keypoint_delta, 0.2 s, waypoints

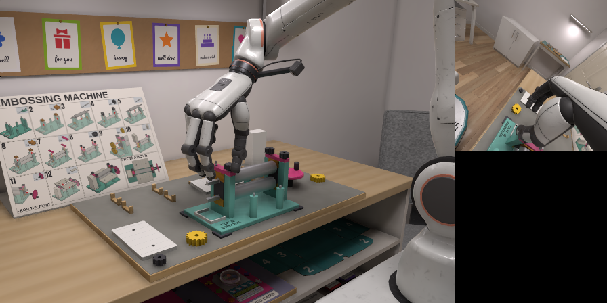R -13 257 808, -1 100 -2, -74 -2 -67, 50, tips 30 29 177, 33 99 178, 9 100 178, -14 57 94, -30 55 85. Base. Camera 415, 0 27 96, 100 -2 0

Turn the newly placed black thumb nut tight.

R489500509489500493506500507t491511498i500500500m500500500r500500500l500500500 B500500500
